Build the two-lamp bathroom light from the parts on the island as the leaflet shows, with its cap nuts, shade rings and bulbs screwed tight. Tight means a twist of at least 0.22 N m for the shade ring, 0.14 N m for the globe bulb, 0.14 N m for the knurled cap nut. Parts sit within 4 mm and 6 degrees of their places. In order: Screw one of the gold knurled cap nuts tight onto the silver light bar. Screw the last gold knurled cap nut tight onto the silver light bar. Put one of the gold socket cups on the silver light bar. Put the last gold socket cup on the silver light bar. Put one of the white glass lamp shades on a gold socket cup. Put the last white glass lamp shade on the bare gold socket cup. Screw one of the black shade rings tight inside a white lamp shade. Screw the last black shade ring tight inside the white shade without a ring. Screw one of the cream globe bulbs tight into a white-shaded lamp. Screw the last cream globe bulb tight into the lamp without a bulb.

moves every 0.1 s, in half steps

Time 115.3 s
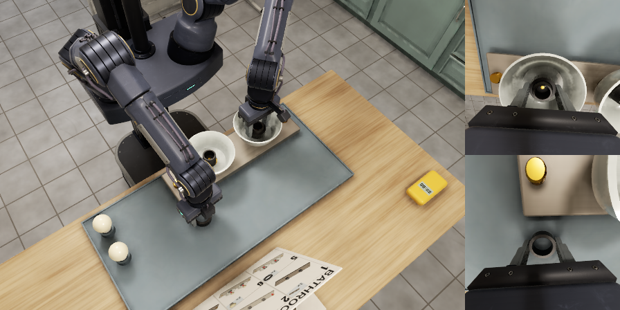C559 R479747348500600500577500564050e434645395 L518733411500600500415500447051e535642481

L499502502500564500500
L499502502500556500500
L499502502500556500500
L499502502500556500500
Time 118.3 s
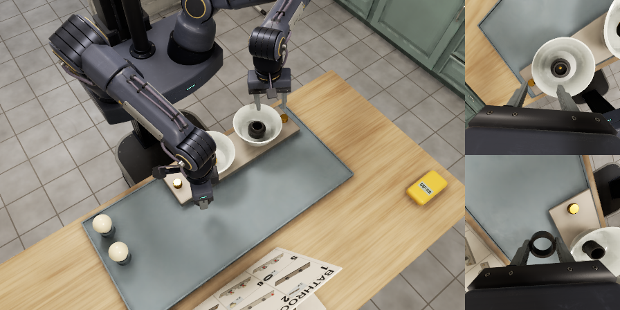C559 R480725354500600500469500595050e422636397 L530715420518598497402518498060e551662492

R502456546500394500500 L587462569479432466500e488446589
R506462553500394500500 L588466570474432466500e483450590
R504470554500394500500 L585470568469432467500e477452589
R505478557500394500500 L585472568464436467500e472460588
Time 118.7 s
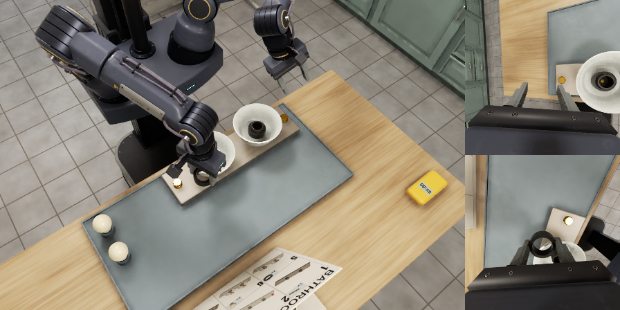C559 R481718365500600500411500546050e416633399 L549708435544590493422534447060e548651511

R506482560500394500500 L587472572460438466500e468464588
R507490562500392500500 L587476572456440469500e466472587
R507498562500394500500 L586480571452442471500e466480580
R506510560502394501500 L582484569449446472500e470492576
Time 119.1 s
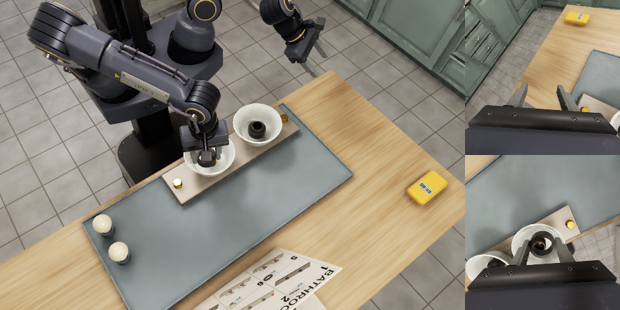C559 R483717378500600499404500471050e412631399 L567704449566574489460523412060e541645530

R505520557502392501500 L581490568448452471500e476504570
R504528547501406498500 L565500556456462476500e488514554
R501528529501434498500 L539512536472478485500e500520531
R499522513501460498500 L519512519485488491500
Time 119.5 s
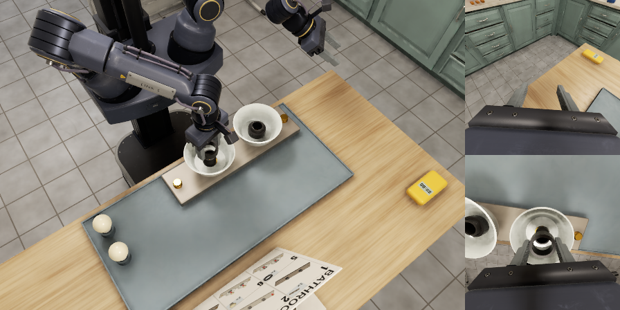C559 R484722386500600500437500422050e412633397 L579705459579560488483502401060e538647541

R497512505500482500500 L508506507
R497504501500494500500 L499500502
R497500501 L497498501500500500500
hold
hold
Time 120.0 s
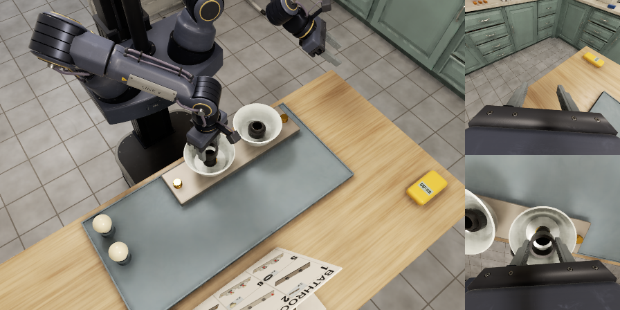C559 R484723386500600500442500419050e412634396 L580705460580559488485500401060e538648542

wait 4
R497498501 L496498500
hold
hold
hold
R498510499
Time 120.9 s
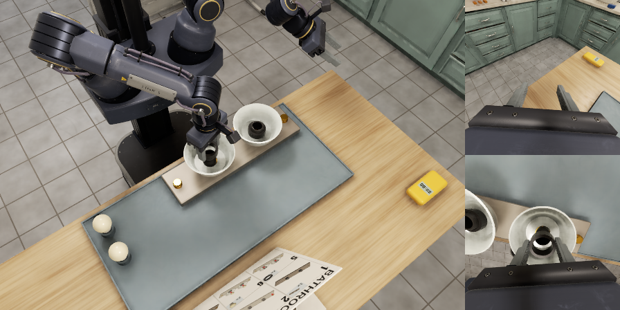C559 R484723386500600500441500419050e412634396 L580705460580559488485500401060e538648542

R498522496
R497530498
R497532501
R497530501
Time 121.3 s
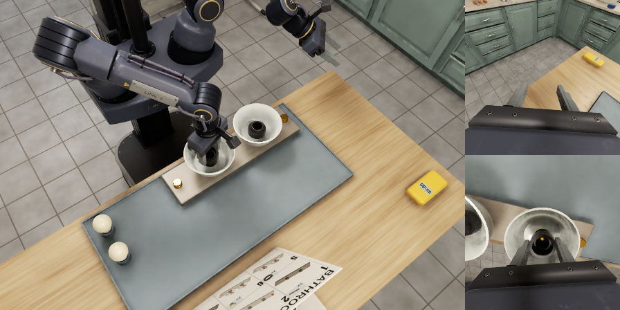C559 R484728386500600500441500419050e414636394 L580705460580559488485500401060e538648542

R497524501
R497514501
hold
hold
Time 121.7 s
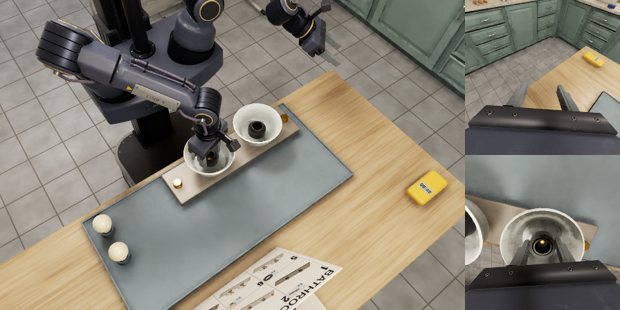C559 R484732386500600500441500419050e415637394 L580705460580559488485500401060e538648542

R496502500500544500500
R496502500500590500500
R494502499500614500500
R494502499500616500500
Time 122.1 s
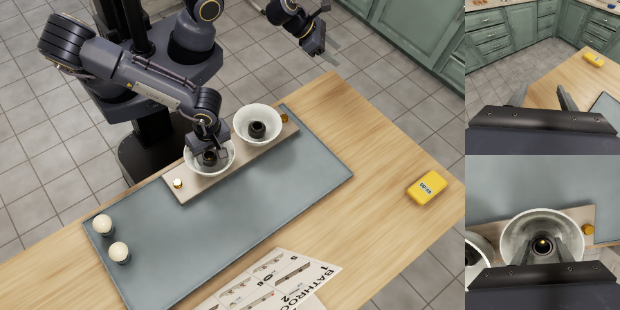C559 R484732386500600500409500458050e417634397 L580705460580559488485500401060e538648542

R493502500500616500500e518480532
R493502500500618500500
R493502500500618500500
R492502502500616500500
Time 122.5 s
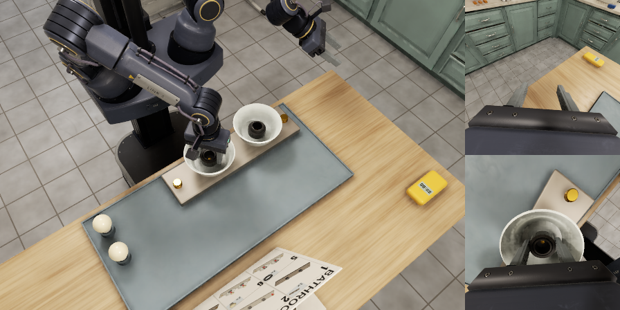C559 R484732386500600500404500529050e420631403 L580705460580559488485500401060e538648542

R493500503499618502500
R493500503500614500500
R493500503500614500500
R495500504500616500500
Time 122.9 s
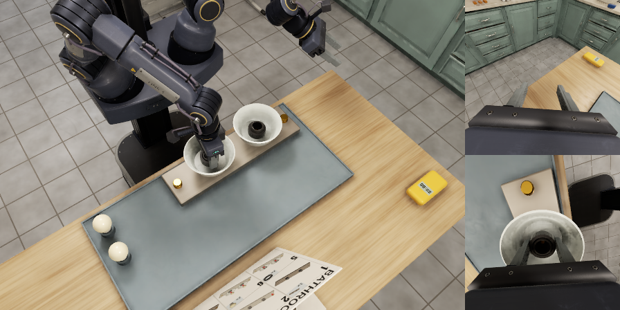C559 R484732386500600500467500594050e423628409 L580705460580559488485500401060e538648542

R495500504502618501500
R495500504502618501500
R497498505500614500500
R497498505502618501500
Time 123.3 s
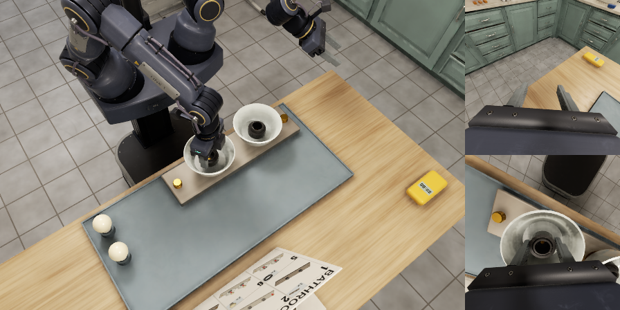C559 R484732386500600500539500592050e427626415 L580705460580559488485500401060e538648542

R497498505502616501500
R497498505500614500500
R498498503500614500500e531500538
R500498504500618500500
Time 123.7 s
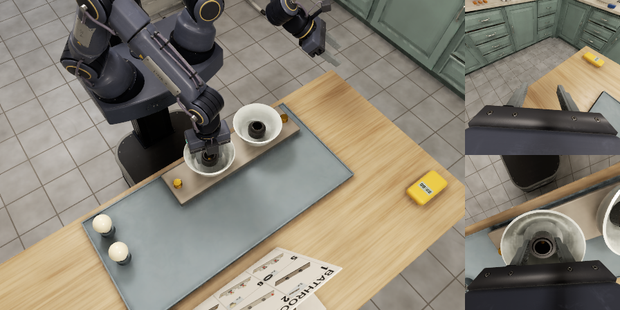C559 R484732386500600500597500525050e433626422 L580705460580559488485500401060e538648542

R501498503501618498500
R499498502501616498500
R499498502500618500500
R499498502501618498500
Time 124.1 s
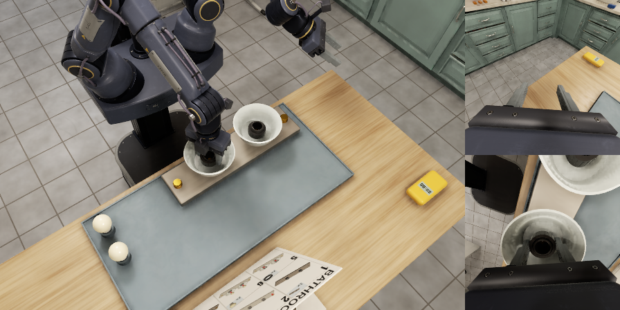C559 R484732386500600500582500443050e439627430 L580705460580559488485500401060e538648542

R500498500501614498500
R500498500500616500500
R498498499500616500500
R498498499500616500500
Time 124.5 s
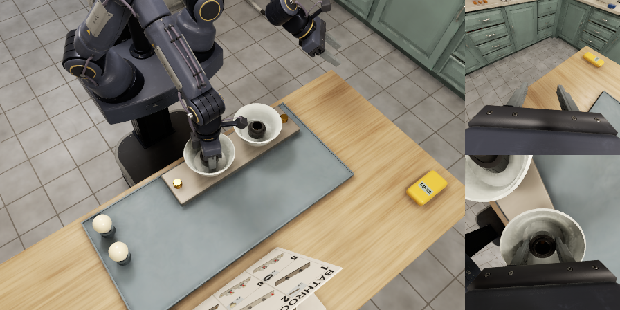C559 R484733386500600500513500401050e445629438 L580705460580559488485500401060e538648542

R497498498500616500500e538524542
R497498498500616500500
R497498498500614500500
R494498499500606500514e542538542
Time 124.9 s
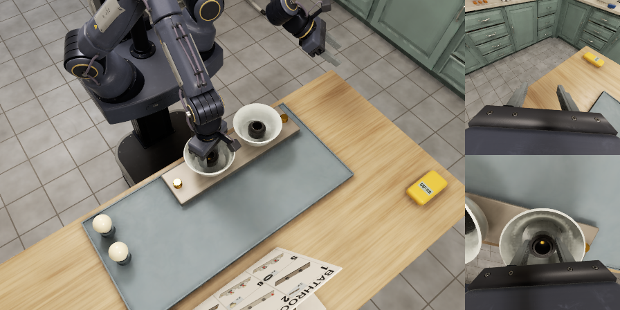C559 R484733386500600500435500424050e452634446 L580705460580559488485500401060e538648542

R496498500500568500510
hold
hold
R496500500499492502500
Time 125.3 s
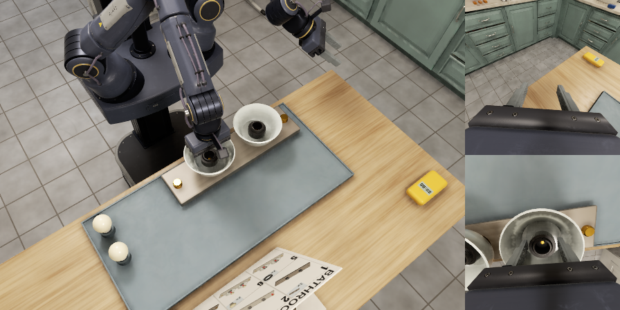C559 R484732386500600500416500446060e456638450 L580705460580559488485500401060e538648541

R497500501499454502500
R499500502500412500500
R499498502501390498500
R499498502500384500500
